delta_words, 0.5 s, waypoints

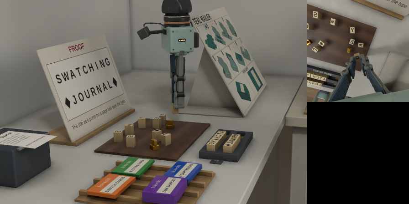R 53 303 1239, 0 100 -1, -20 0 98, 17. Camera 377, -1 24 97, 100 3 0

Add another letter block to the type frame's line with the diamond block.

R right 70 up 9 near 81 ccw 31 close 6
